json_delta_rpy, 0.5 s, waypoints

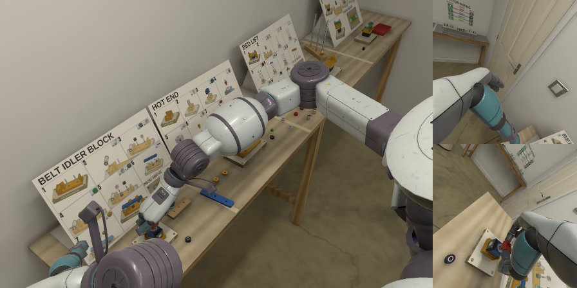R 762 -38 80, 34 -9 -94, 27 96 1, 11, tips 23 36 132, 26 80 135, 9 54 86. L 697 343 425, 66 -44 -61, -42 -89 19, 119, tips 21 14 152, 30 -130 154, 6 -130 154. Base. Camera 294 543 1017, 31 -69 -65, -91 -41 0

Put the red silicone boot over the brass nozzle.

{"right": {"position": {"x": 0.3, "y": 0.2, "z": 0.1}, "rotation": {"roll": 0.1, "pitch": 0.0, "yaw": 0.0}, "grip": 0.10, "thumb": {"thumb_x": 0.3, "thumb_y": -1.5, "thumb_z": -0.3}, "index": {"index_x": 0.2, "index_y": 0.8, "index_z": -0.1}, "middle": {"middle_x": 0.0, "middle_y": 0.1, "middle_z": 0.5}}, "left": {"position": {"x": 0.9, "y": 0.1, "z": -0.4}}, "base": {"forward": 0.0, "left": -0.1, "turn_left": 0.0}}
